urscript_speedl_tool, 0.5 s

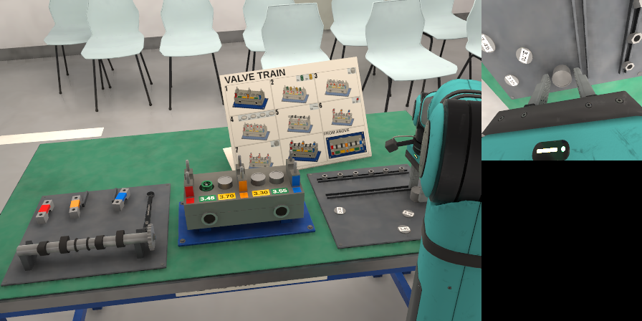R 422 688 919, 0 100 0, -10 0 99, 46. Camera 1500, -3 53 85, 100 5 0

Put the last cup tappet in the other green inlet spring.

speedl(in_tool([0.000, 0.000, 0.000, 0.00, 0.00, 0.00]), a=5)
rq_move(255)
